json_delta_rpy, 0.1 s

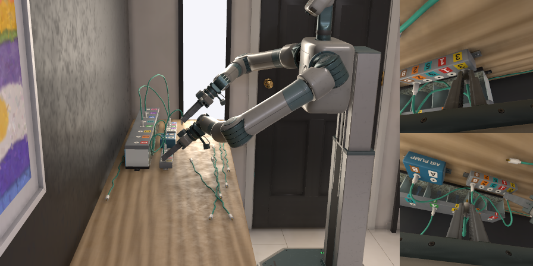R 643 -243 180, 71 13 -69, -18 98 0, 12. L 726 -51 51, 71 -19 -67, 25 97 0, 12. Base. Camera 589 2138 827, -1 -96 -29, -100 1 1

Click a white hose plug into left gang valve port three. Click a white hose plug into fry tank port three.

{"right": {"position": {"x": 0.4, "y": -0.1, "z": -0.3}, "grip": 0.00}, "left": {"position": {"x": 1.4, "y": -1.1, "z": 6.3}, "rotation": {"roll": -0.5, "pitch": -0.9, "yaw": -0.1}, "grip": 0.00}}
